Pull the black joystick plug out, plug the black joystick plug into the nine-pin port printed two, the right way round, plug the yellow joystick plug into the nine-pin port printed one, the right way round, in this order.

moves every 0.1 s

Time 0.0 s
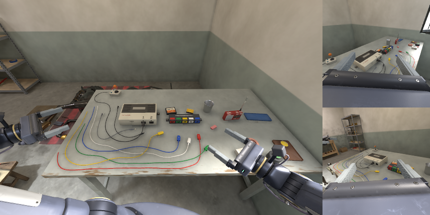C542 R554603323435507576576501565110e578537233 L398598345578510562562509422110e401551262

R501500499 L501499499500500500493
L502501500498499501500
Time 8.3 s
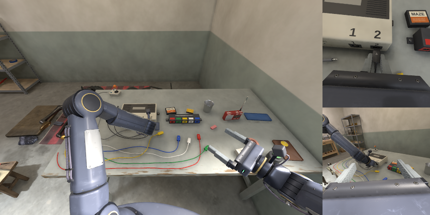C542 R554603322435507576576501565110e578537233 L484669393500575566600500501019e439567327

L499499504
L499499503
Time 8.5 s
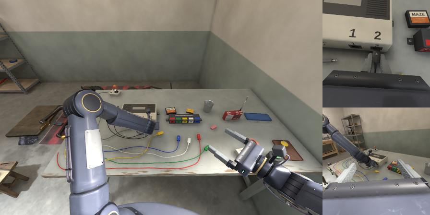C542 R554603322435507576576501565110e578537233 L483669393500576565600500501019e439567327

L499498505
L499499507
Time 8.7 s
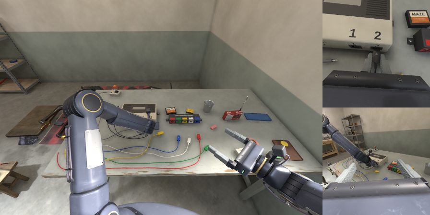C542 R554603323435507576576501565110e578537233 L483669394500576565600500500019e439567328

L499499510
L499499512
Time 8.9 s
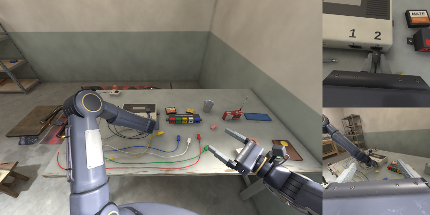C542 R554603323435507576576501565110e578537234 L484669394500576565600500500019e439567328

L499499515
L499499517
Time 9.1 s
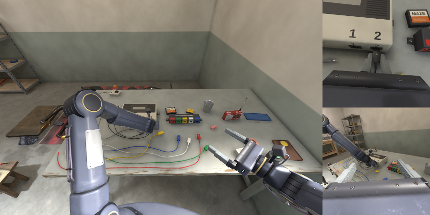C542 R554603323435507576576501565110e578537234 L484670395500577564600500500020e439567329

L499499518502499500500
hold
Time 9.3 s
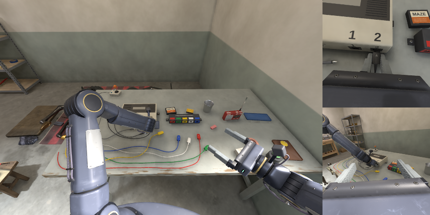C542 R554603323435507576576501565110e578537234 L484670396500577564600500500020e439568329

L499498515
hold
hold
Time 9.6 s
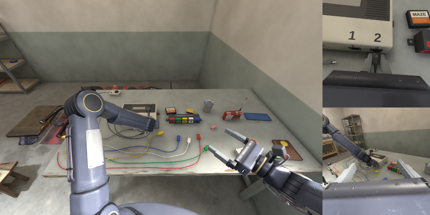C542 R554603323435507576576501565110e578537234 L484670396500577564600500500019e439568329

L499498509
L499498504
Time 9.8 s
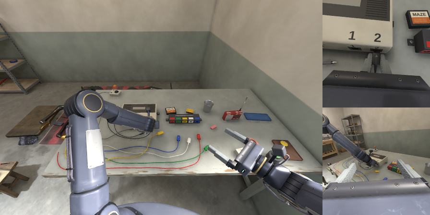C542 R554603323435507576576501565110e578537233 L483670395500577564600500501019e439567328

L500498500
L500498496
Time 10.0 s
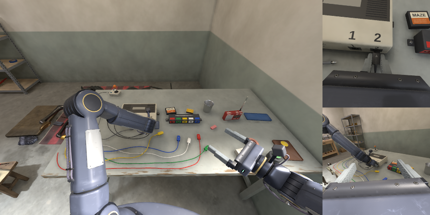C542 R554603323435507576576501565110e578537233 L483669394500576565600500501019e439567327

L500498494
L499499493
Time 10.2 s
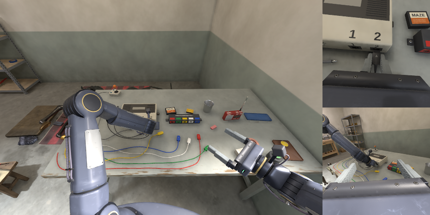C542 R554603322435507575576501565110e578537233 L483669393500576565600500501019e439567327

L499499495
hold
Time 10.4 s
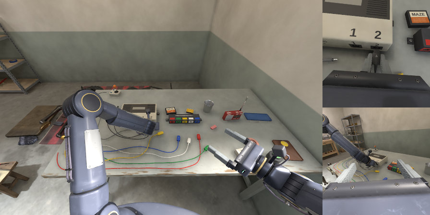C542 R554603322435507576576501565110e578537233 L483669393500576565600500501019e439567327

R500500500
hold
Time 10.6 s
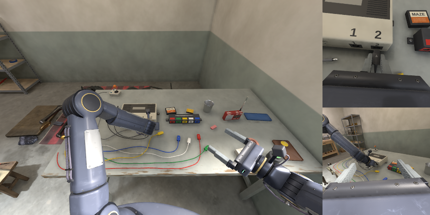C542 R554603323435507576576501565110e578537233 L483669393500576565600500501019e439567327

hold
L500499501498500500500
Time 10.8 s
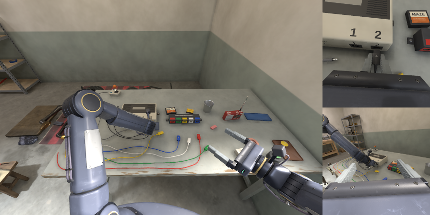C542 R554603323435507576576501565110e578537233 L483669393500576565600500501019e439567327

L500499503496500499500
L500499504
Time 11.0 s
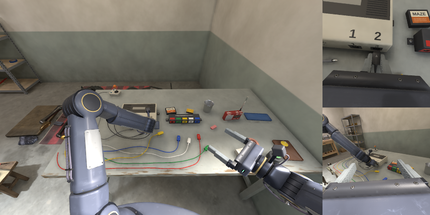C542 R554603323435507576576501565110e578537233 L483669394500578563600499501019e439567327

L499499504
L500499503
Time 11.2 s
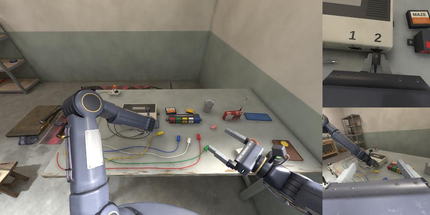C542 R554603323435507576576501565110e578537233 L483669395500578563600499501019e439567327

L500499503
L500499504
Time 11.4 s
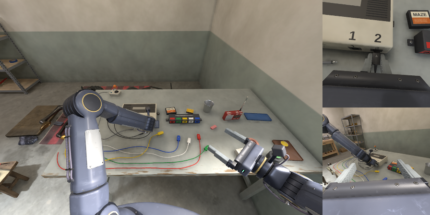C542 R554603323435507576576501565110e578537233 L483669395500578562600499501019e439567327

L500499506
L500499509
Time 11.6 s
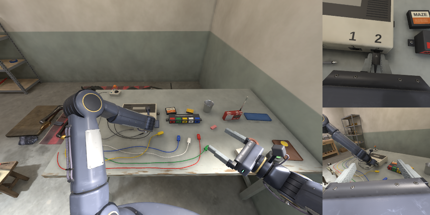C542 R554603323435507576576501565110e578537234 L483669395500579562600499501019e439567328

L500499511
L500499513
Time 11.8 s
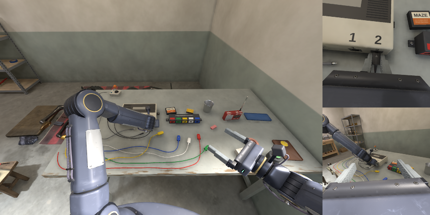C542 R554603323435507576576501565110e578537234 L483669396500579562600499501019e439567328

L500499513
L500499511
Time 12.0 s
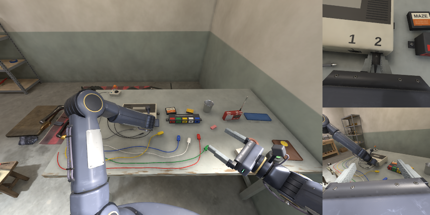C542 R554603323435507576576501565110e578537234 L483669397500579561600499501019e440567328

L500499511
R499500500
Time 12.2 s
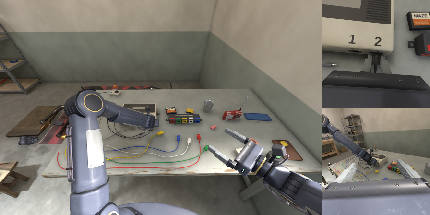C542 R554603323435507576576501565110e578537234 L483669398500579561600499501019e440568329

hold
hold
hold
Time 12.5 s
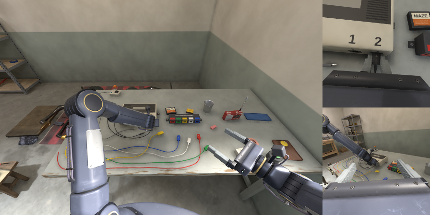C542 R554603323435507576576501565110e578537234 L483669397500579561600499501019e440568329

L500499507
L501499504
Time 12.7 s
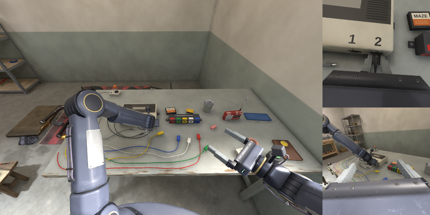C542 R554603323435507576576501565110e578537233 L483669397500579562600499501019e439567328

L501499501
R500499500 L501499499
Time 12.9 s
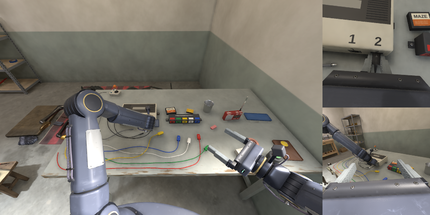C542 R554603323435507576576501565110e578537233 L483669397500578562600499501019e439567328

L501499498
hold
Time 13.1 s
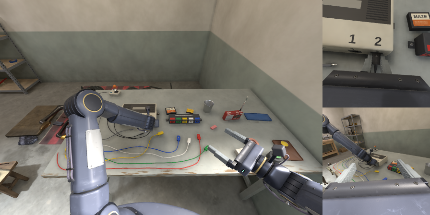C542 R554603323435507576576501565110e578537233 L483669396500578563600499501019e439567327

hold
L501499498500500500523
hold
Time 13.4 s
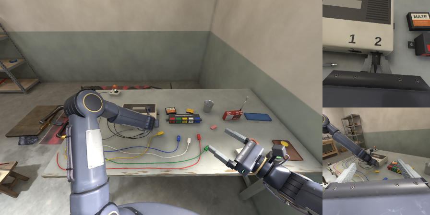C542 R554603322435507576576501565110e578537233 L483669396500578563600499502019e439567327

hold
hold
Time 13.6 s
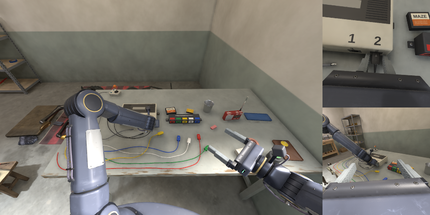C542 R554603322435507576576501565110e578537233 L483669396500578563600499501039e439567327

hold
hold
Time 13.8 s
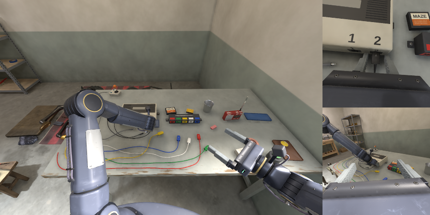C542 R554603322435507576576501565110e578537233 L483669396500578563600499501042e439567327

L499496498
L499490494500501500500
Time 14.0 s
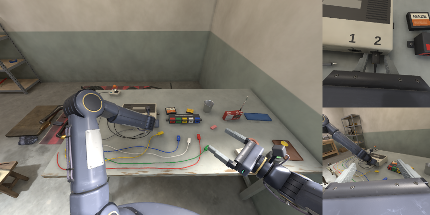C542 R554603323435507576576501565110e578537233 L483668396500578563600499501042e439567327

L500486492500505500500
L502487492500510500500
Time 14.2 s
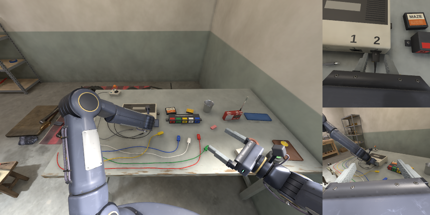C542 R554603323435507576576501565110e578537233 L483665394503578563600499497042e438564325

L502490492501515500500
L503491492501518499500
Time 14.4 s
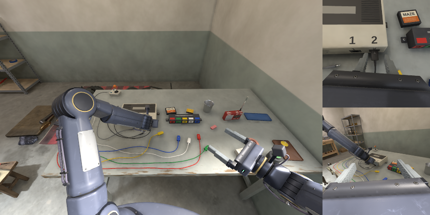C542 R554603323435507576576501565110e578537233 L484664393510577562599499485042e436563323

L504492491501519499500
L504491490501519500500
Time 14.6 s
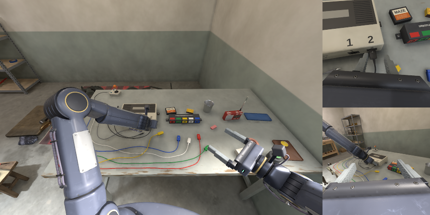C542 R554603323435507576576501565110e578537233 L485662391519577561596499472042e433561320

L504492489500519500500
L504493489500519500500
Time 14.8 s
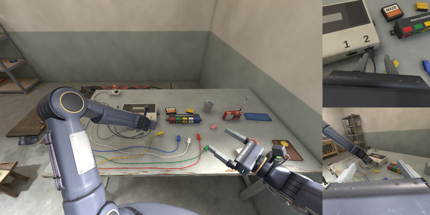C542 R554603323435507576576501565110e578537233 L486660389527577558591499459042e432559318

L505494488500519499500
L505496487501519499500
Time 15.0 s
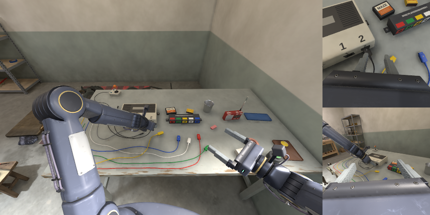C542 R554603323435507576576501565110e578537233 L487659386535577554585499447042e432557316

L506495487501519499500
L505498487501518500500
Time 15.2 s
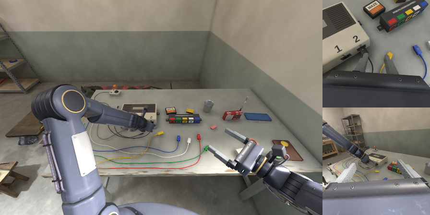C542 R554603323435507576576501565110e578537233 L488659384542576549577499436042e435554314

L507498487501518500503
L505502487500518500500
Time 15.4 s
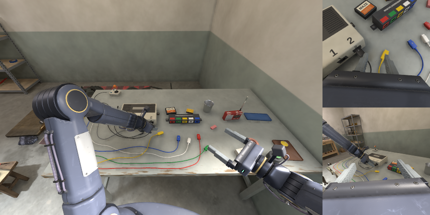C542 R554603323435507576576501565110e578537233 L489659381548576544568499427042e438553313

L506503488500519500500
L506505490500518500500
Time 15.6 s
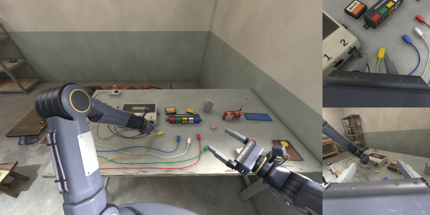C542 R554603323435507576576501565110e578537233 L491660379553576537557500418045e439553314

L506506492501515499503
L505506495501512499500
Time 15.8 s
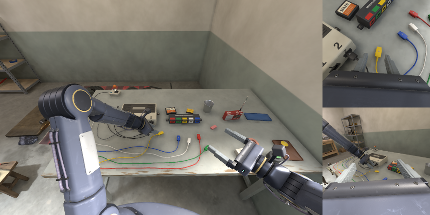C542 R554603323435507576576501565110e578537233 L492661378557575532549500413045e439554315

L504505497500511500500
L503503498500508500500
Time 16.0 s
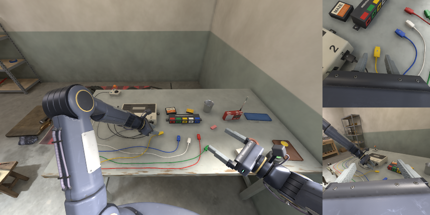C542 R554603323435507576576501565110e578537233 L493662377559576527542500409045e439556317

L502502498500505500500
hold
